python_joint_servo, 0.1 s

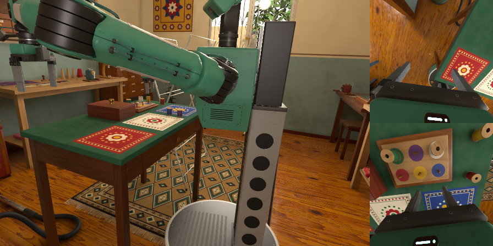R joints 100 71 -99 91 -86 91 -149, 572 -495 902, -3 0 -100, -17 -99 0, 55. L joints 116 50 -103 89 -74 98 -142, 620 352 1040, 0 0 -100, 0 -100 0, 110. Torso joints 519. Base. Camera 26 936 1148, 19 -94 -29, -98 -21 4
right.servo_j([1.739, 1.232, -1.724, 1.596, -1.495, 1.591, -2.609])
right.gripper.move(0.055)
left.servo_j([2.032, 0.876, -1.797, 1.548, -1.292, 1.716, -2.484])
left.gripper.move(0.110)
torso.move(0.519)
base.move(0.000, 0.000, 0.000)

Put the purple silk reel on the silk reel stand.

right.servo_j([1.748, 1.291, -1.725, 1.737, -1.487, 1.615, -2.525])
left.servo_j([2.032, 0.876, -1.798, 1.548, -1.292, 1.715, -2.484])
